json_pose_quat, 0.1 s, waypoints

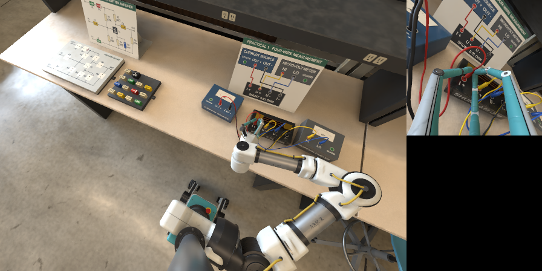R 630 -47 86, 94 0 -34, 7 -98 19, 5, tips 0 -11 199, 3 6 196, -6 6 198. Base. Camera 161 21 849, 31 18 -93, 48 -88 0
{"arm": {"position": [0.630, -0.047, 0.086], "rotation": [0.059, 0.813, 0.081, 0.574], "gripper": 0.005, "thumb": [0.000, -0.011, 0.199], "index": [0.003, 0.006, 0.196], "middle": [-0.006, 0.006, 0.198]}, "base": [0.000, 0.000, 0.000]}

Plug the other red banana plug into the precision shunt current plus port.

{"arm": {"position": [0.630, -0.047, 0.080], "gripper": 0.000, "thumb": [0.000, 0.003, 0.194], "index": [-0.005, -0.003, 0.192], "middle": [0.007, -0.004, 0.191]}}
